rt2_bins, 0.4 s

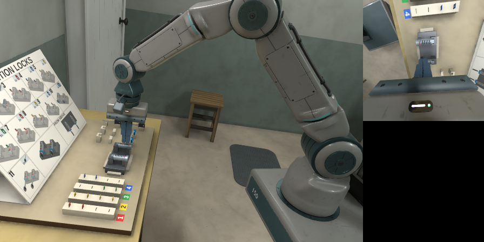R 541 -255 927, 0 0 -100, 98 -21 0, 0. Base. Camera 572 464 1390, -23 -85 -47, -97 19 14

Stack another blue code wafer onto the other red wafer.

0 124 120 124 127 127 128 255 128 128 128
